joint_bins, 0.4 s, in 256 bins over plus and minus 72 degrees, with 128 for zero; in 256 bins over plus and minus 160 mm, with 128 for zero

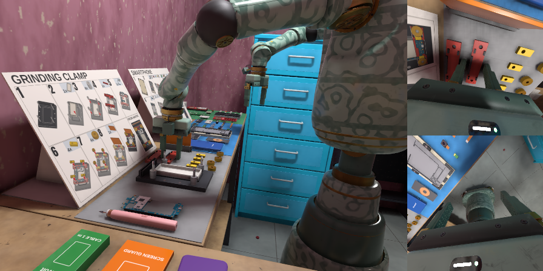R joints 98 15 -115 93 -109 78 -125, 446 -44 149, 0 0 -100, 0 -100 0, 110. L joints 68 64 -99 84 -118 66 -50, 422 436 13, 0 0 -100, -84 -55 0, 39. Torso joints 388. Base. Camera -208 950 310, 67 -70 -27, -71 -70 7

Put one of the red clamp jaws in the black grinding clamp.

128 128 128 128 128 128 128 255 128 128 128 127 128 128 128 40 128 128 128 128
